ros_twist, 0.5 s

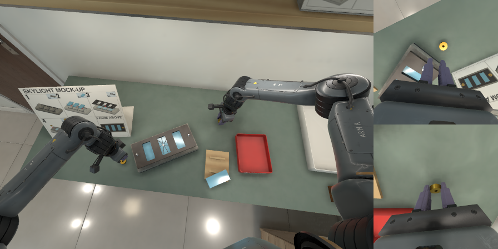R 494 -328 40, 3 11 -99, 97 -23 0, 27. L 467 196 118, 0 0 -100, 86 52 0, 18. Base. Camera 215 -21 844, 37 -14 -92, -36 -93 0

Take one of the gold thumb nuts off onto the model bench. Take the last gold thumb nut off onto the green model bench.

right_twist: {linear: {x: -0.013, y: 0.008, z: -0.006}, angular: {x: -0.68, y: 0.17, z: -0.02}}
right_gripper: {position: 0.019}
left_twist: {linear: {x: 0.000, y: 0.000, z: 0.000}, angular: {x: 0.00, y: 0.00, z: 0.00}}
left_gripper: {position: 0.018}
cmd_vel: {linear: {x: 0.000, y: 0.000}, angular: {z: 0.000}}
